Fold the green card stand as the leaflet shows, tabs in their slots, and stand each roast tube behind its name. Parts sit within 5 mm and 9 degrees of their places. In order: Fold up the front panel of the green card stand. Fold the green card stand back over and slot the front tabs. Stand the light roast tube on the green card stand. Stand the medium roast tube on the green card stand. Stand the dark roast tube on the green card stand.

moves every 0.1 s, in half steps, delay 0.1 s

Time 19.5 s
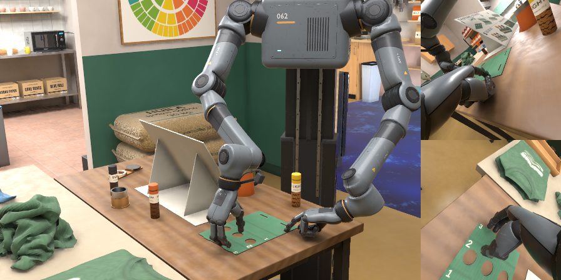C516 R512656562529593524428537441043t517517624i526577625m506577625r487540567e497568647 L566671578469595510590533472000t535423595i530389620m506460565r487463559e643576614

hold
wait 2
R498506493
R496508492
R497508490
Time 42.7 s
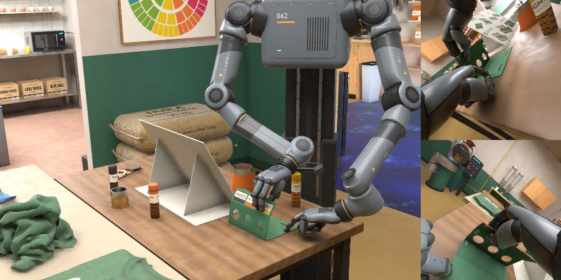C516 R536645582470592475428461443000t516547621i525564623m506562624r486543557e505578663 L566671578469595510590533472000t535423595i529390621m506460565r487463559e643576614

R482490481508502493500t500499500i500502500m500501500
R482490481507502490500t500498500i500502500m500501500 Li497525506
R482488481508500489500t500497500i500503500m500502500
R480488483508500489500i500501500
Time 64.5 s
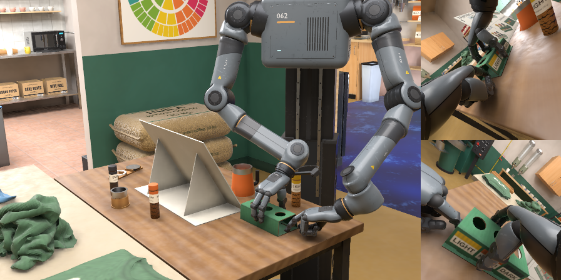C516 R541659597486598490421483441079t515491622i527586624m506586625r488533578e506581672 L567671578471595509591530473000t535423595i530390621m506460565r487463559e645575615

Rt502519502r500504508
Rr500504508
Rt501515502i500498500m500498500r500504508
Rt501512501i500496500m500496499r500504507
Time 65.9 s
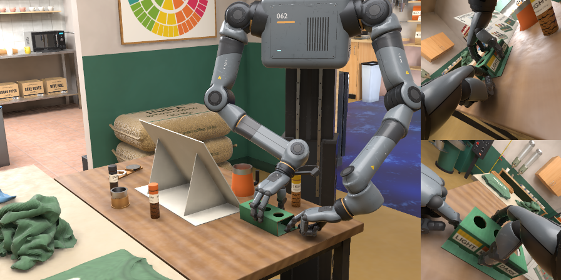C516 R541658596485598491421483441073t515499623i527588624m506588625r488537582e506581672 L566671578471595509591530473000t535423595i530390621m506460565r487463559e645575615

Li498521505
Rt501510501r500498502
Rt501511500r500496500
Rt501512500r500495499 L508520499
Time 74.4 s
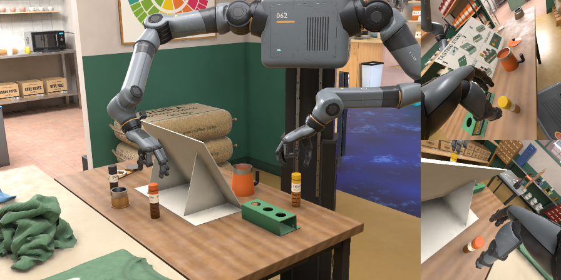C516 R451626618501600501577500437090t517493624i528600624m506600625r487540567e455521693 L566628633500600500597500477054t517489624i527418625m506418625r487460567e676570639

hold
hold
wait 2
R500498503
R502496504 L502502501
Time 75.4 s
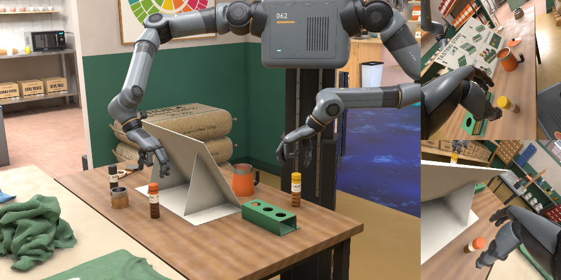C516 R451625619500600501577500437090t517493624i528600624m506600625r487540567e455519693 L566629633500600500597500477054t517489624i527418625m506418625r487460567e677570639

R498500499t500506500i499492500m500495499 L504522505t500494500i499506500m500506500
R497502500t500512500i499487500m500489500 L507544508500500497500t500488500i499511500m500512500
R497502500t500511500i499489500m500488500 L507552508i499512500m500512500
R497502500t500511500i500495500m500488500 L504550505t500489500i499513500m500512500
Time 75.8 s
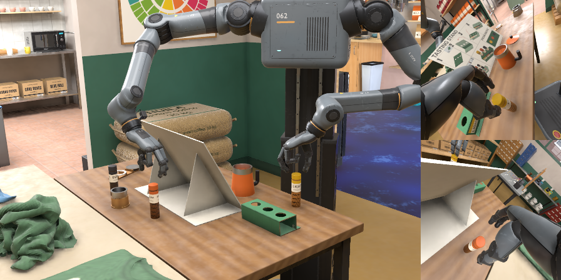C516 R451626619500600501577500436068t517504624i527588625m506590625r487540567e455520693 L568637634501600500597499477034t517479624i526428625m506429625r487460567e676570641

R496502499499498502500t500504500i500495500m500495500 L502540501t500490500i499506500m500506500
Rt500504500i500496500m500496500 L500528500t500491500i499507500m500506500
Rt500501500i500499500m500499500r500500499 L500514500t501495499i500504499m500503499r500500499
Rt500510499i500496500m500494499r500500498 Lt502487496i499509497m500507497r500500497
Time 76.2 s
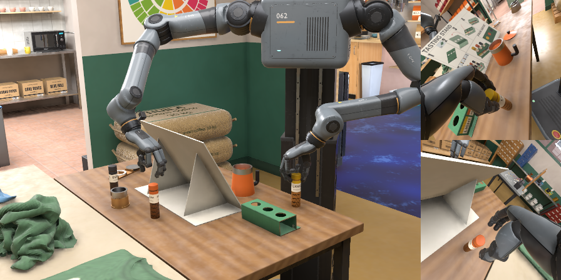C516 R450626619500600500578500437057t517509624i527583625m506583625r487540567e455520693 L568643635501600500597499477024t516474625i525434626m506435625r487460567e675571641

Rt500499500i500499500m500499500r500500499 Lt503477491i499513495m500511494
Rt500509499i500494499m500495499r500500499 Lt503475491r500500497
Rt500497500i500501500m500502500r500500501 Lt503473491i499515495m500512495r500500497
Rt500498500 Lm500512496r500500497
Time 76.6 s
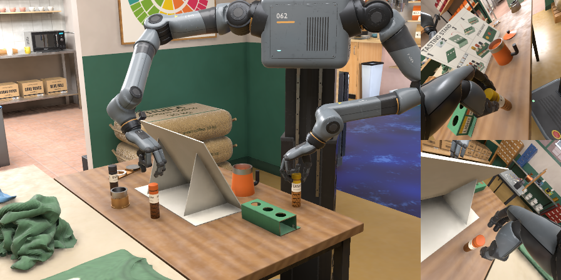C516 R450626619500600500578500437047t517515623i527579624m506579624r487540566e455520693 L568643635501600500597499477021t517473623i525435625m506436624r487460564e675571641

Lr500500497
L500496500t503474491r500500497
L500484500
L500468500r500499497
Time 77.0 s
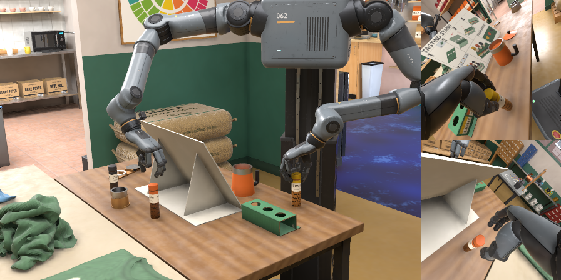C516 R450626619500600500578500437054t517512624i527582625m506582624r487540567e455520693 L568641635501600500597499477021t516473623i525435625m506436624r487460559e675571641

R500500500 L500448500e509494502
L500432500e513494500
L500416500i499516495r500499499e512492494
L499408494500498500500
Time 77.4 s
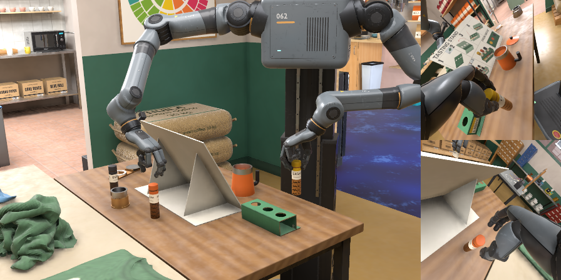C516 R450626619500600500578500437054t517512624i527582625m506582624r487540567e455520693 L568630634500600500597499477021t516473623i525435625m506436624r487459557e677570641

L490416473500492500500
L477434451500482500500
L466460428500476500500
L463486413500472500500
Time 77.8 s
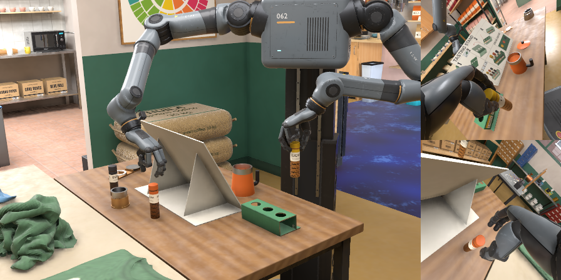C516 R450626619500600500578500437054t517512624i527582625m506582624r487540567e455520693 L564613627500600500599500486021t516473623i525435625m506436624r487458557e676570638

L459498407500470500500
L459498407500468500500
L461498409500468500500
L461502411499470502500
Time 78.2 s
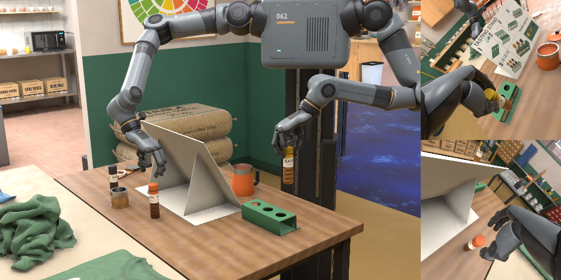C516 R450626619500600500578500437054t517512624i527582625m506582624r487540567e455520693 L555612607501600501600499509021t516473623i525435625m506436624r487458557e665575632

L467518421497474500500
L473538435497478500500
L484550461499486502500
L495552486499494502500
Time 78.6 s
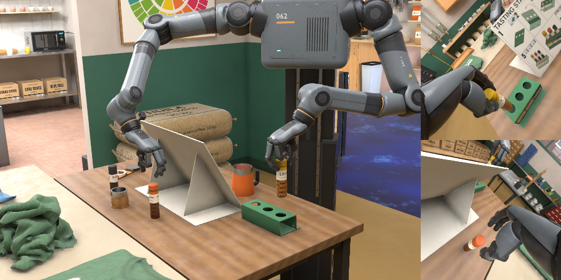C516 R450626619500600500578500437054t517512624i527582625m506582624r487540567e455520693 L548619590501600501596499528021t516473623i525435625m506436624r487458557e654579628

L501544498
L502530501
L502516501
hold
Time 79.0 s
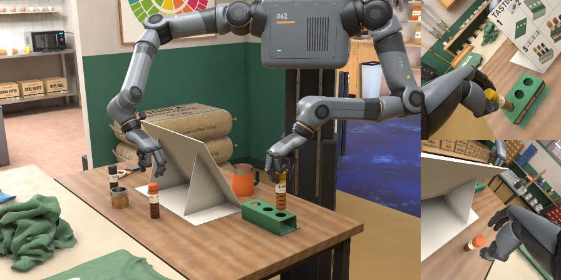C516 R450626619500600500578500437054t517512624i527582625m506582624r487540567e455520693 L548626590500600500596500529021t516473623i525435625m506436624r487458557e654580630

L500500500
hold
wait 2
L500500500
L500504500
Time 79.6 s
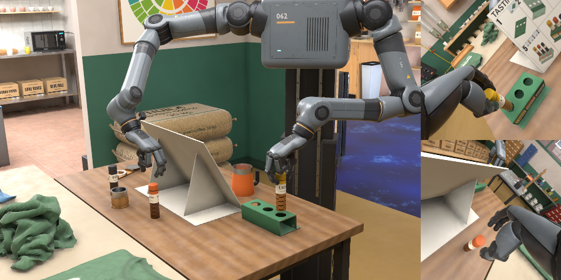C516 R450626619500600500578500437054t517512624i527582625m506582624r487540567e455520693 L548626590500600500596500529021t516473623i525435625m506436624r487458557e654580630

L500508500
L501508498
L501508498
L501510498
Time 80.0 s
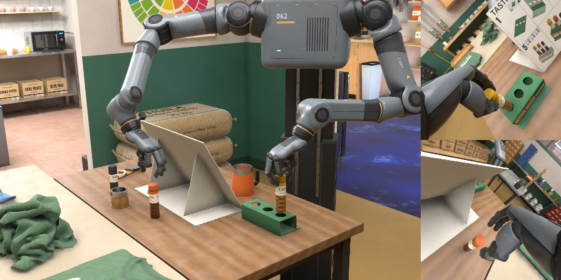C516 R450626619500600500578500437054t517512624i527582625m506582624r487540567e455520693 L548628590500600500596500529021t516473623i525435625m506436624r487458557e654580630

L500510500
L500510500t505474491m500513495r500499500
L500510500
L502510501
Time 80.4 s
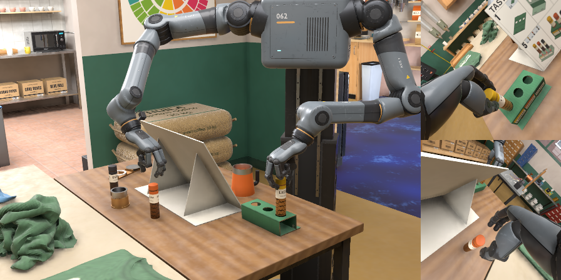C516 R450626619500600500578500437054t517512624i527582625m506582624r487540567e455520693 L548631590500600500596500529021t517473623i525435625m506437624r486457557e653580630

L502510501
L500510500
L500510500
L500510500
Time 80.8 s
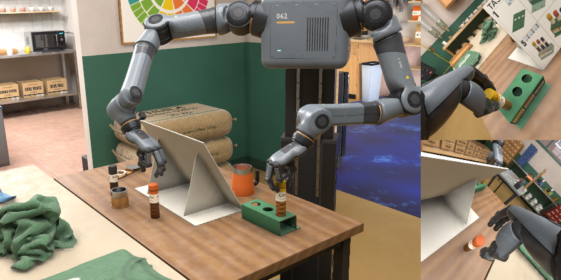C516 R450626619500600500578500437054t517512624i527582625m506582624r487540567e455520693 L548633590500600500596500529021t518473623i525435625m506437624r486457557e653580630

L500510500
L500510500t502474491m500512495
L500510500
L500510500
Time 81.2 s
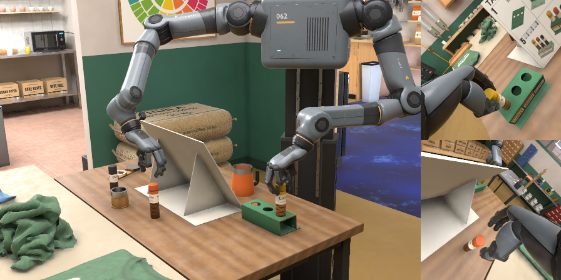C516 R450626619500600500578500437054t517512624i527582625m506582624r487540567e455520693 L548635590500600500596500529021t517473623i525435625m506437624r486457557e653580631

L500510500
L502510501
L502510501
L500510500
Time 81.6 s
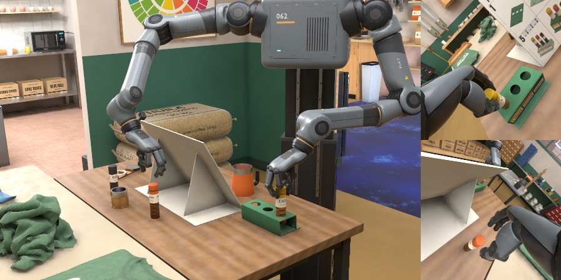C516 R450626619500600500578500437054t517512624i527582625m506582624r487540567e455520693 L548638590500600500596500529021t517473623i525435625m506437625r486457557e653580631

L500510500
L500510500
L500510500
L500510500
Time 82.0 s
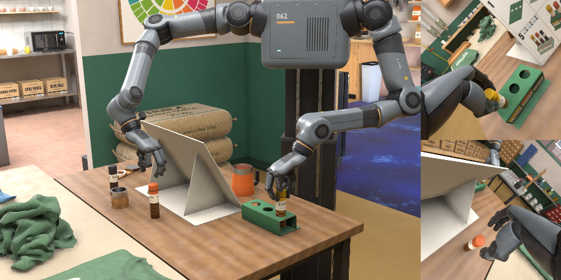C516 R450626619500600500578500437054t517512624i527582625m506582624r487540567e455520693 L548640590500600500596500529021t517473623i525435625m506437625r486457557e652581631

L500510500
L500510500
L500510500
L500510500
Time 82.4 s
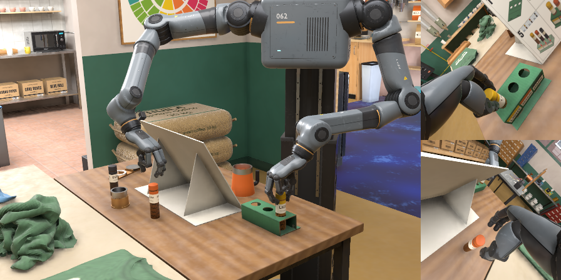C516 R450626619500600500578500437054t517512624i527582625m506582624r487540567e455520693 L548642590500600500596500529021t517473623i525435625m506437625r486457557e651581632

L502510501
L500500500
hold
hold
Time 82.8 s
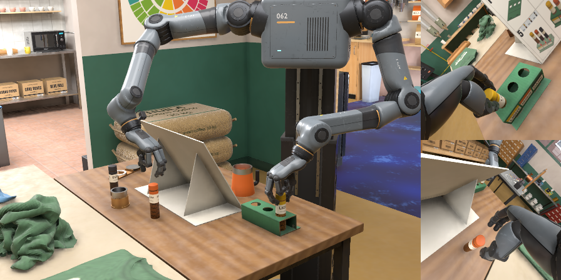C516 R450626619500600500578500437054t517512624i527582625m506582624r487540567e455520693 L548642590500600500596500529021t517474623i525435625m506437624r486457557e651581632

hold
hold
hold
R505522504t500502500i500498500m500499500 Lt502478493i499513496m500510496
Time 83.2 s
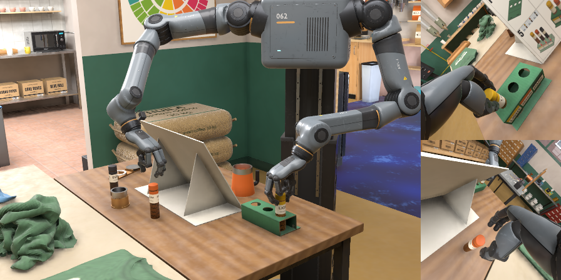C516 R450626619500600500578500437054t517512624i527582625m506582624r487540567e455520693 L548642590500600500596500529021t517474623i525435625m506437624r486457557e651581632

R505546506t500508500i499493500m500493500 L500498500t501490498i500505499m500504499
R504556505t500512500i499488500m500489500 Lt500501500i500499500m500499500
R502550501t500511500i499488500m500489500 L500498500t500501500i500499500
R502538501t500510500i499488500m500489500 L500496500t500501500i500499500m500499500
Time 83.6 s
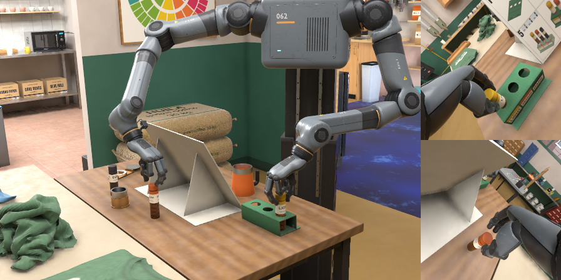C516 R451636620500600500578500437036t517521624i526573625m506574624r487540567e456526692 L548642590500600500596500529024t517476624i525434625m506435625r486457557e651581632

R502526501t500509500i499494500m500489500 L500490500t500501500i500498500m500498500
R502514501t500505500i499494500m500499500 L502478501t500504500i500495500m500495500
Rt501508498i500496499m500498499r500500499 L503464500t500509500i501490500m500489500r500502504
Rt502517494i499492497m500493496r500500497 L505446496t500513500i501486500m500485500r500503506
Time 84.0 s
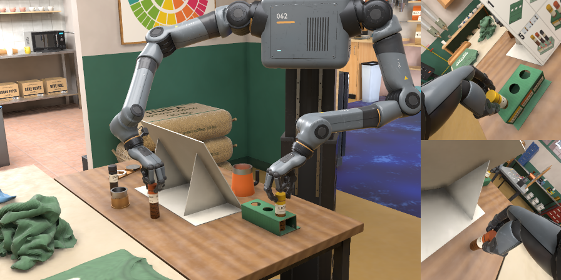C516 R451640620500600500578500437025t517526624i525565625m506568625r487540567e457531690 L548637590500600500596500529035t517480624i526428625m506429625r487458558e652580631

Rt502521493i499490496m500489496 L510434490500504500500t500514500i501486500m500484500r500502507
Rt501516495i499492497m500492497r500500497 L528442476500510500500t500508500r500501506
Rr500500497 L549456461500516500500r500500504
R501498498m500492497r500500497 L564470450500518500500
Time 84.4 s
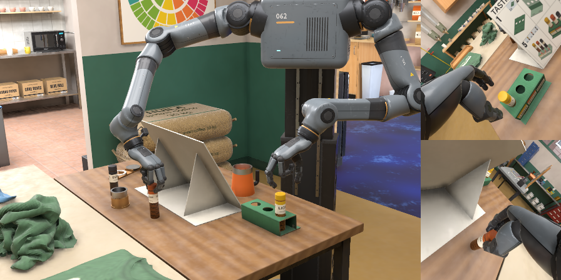C516 R451641620500600500578500437023t516527623i525564624m506568624r487540563e457531690 L554625584500600499598500522062t517492624i527415625m506414625r487460566e659576625

R501494498r500500497 L569480447501520498500
R500480500 L568484446501520498500
R500464500r500501497 L565486446502520501500
R500440500 L559486451502518501500
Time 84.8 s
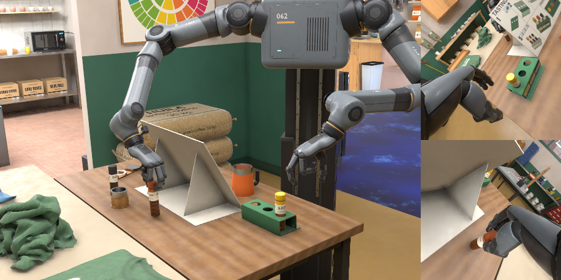C516 R451638620500600500578500437023t516527623i525564624m506568624r487540560e456530691 L567622574500600499600500509062t517493624i527414625m506413625r487460566e668568618

R500420500e491436516 L553488459500514500500
R500404500t502517495m500491497r500501499 L540490470501512498500
R503394500500502497500t502520494i499491497m500490496r500501499 L528494479501508498500
R505392494500504497500t503522493i499490497m500489496r500501499 L514496488
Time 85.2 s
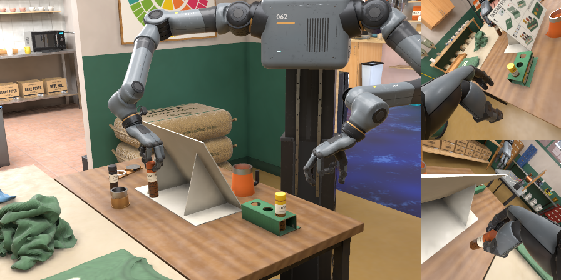C516 R451619620499600500578500437023t516527623i525564624m506567624r487542558e455517695 L577619566500600500600500499062t517493624i527414625m506413625r487460566e674560613

R510400483501506498500t503523492r500501499
R528422456500516500500 L500500500500500500500
R546446432500528500500m500488496
R556468422501534498500t502515496i499493498m500491497
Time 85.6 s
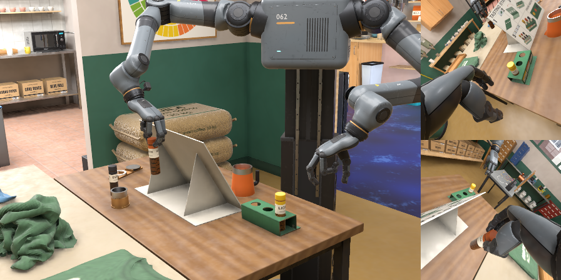C516 R457599611499600500569501427022t517528623i525564624m506568624r486543556e456503698 L578619565500600500600500498062t517493624i527414625m506413625r487460566e675559612

R558480421500536500500t502516496
R558490429500536500500t502519494i499491497m500490496
R557494440498536499500t502522493i499490497m500489496
R558498449497536500500t502523492m500488495
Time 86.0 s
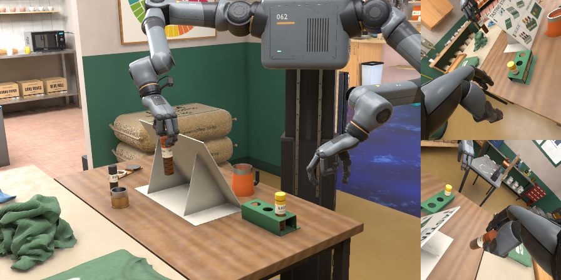C516 R469596595500600501547501412022t517527623i525564624m506567624r486543556e455506694 L578619565500600500600500498062t517493624i527414625m506413625r487460566e675559612

R560500453497536500500
R562502454497536500500i499490497
R559502454499538502500
R560504460499538502500e501560471
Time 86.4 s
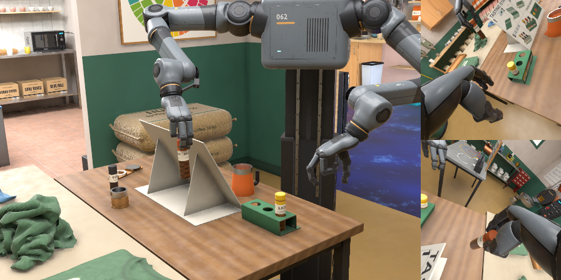C516 R483595585500600501521501402022t517528623i525564624m506567624r486543556e454516690 L578619565500600500600500498062t517493624i527414625m506413625r487460566e675559612

R561504468498538499500
R566506484498536499500
R571508498499536502500
R574510508499538502500
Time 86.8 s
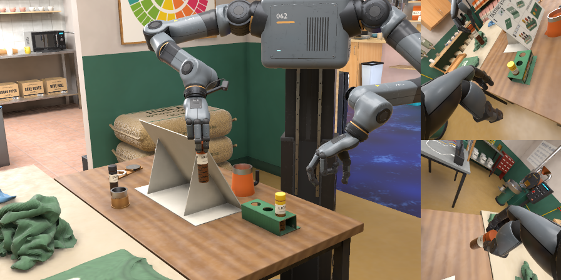C516 R495596581500600500497500400022t517528623i525564624m506568624r486543556e455525685 L578619565500600500600500498062t517493624i527414625m506413625r487460566e674559612

R578510513500538500500
R581510518500536500500
R583512522499534502500e535568459
R589518534502532501500
